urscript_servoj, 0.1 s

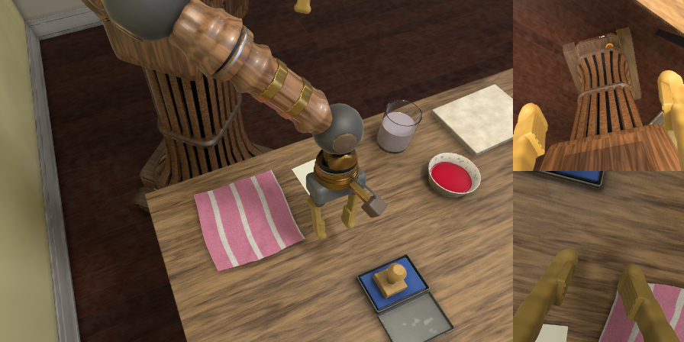R joints 125 37 19 89 111 44 -102, 537 -405 85, 16 -17 -97, -73 -69 0, 40. L joints 121 6 85 95 120 87 -93, 361 -50 294, 0 0 -100, 0 -100 0, 100. Torso joints 329. Camera 546 -746 709, -24 52 -82, 92 38 -3
servoj([2.1857, 0.6400, 0.3262, 1.5447, 1.9415, 0.7685, -1.7839]) # right
rq_move(154) # right
servoj([2.1156, 0.1109, 1.4893, 1.6663, 2.0933, 1.5117, -1.6245]) # left
rq_move(0) # left
set_torso([0.329])

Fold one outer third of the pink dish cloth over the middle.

servoj([2.1683, 0.7681, 0.3636, 1.6091, 2.0318, 0.8331, -1.8868]) # right
rq_move(163) # right
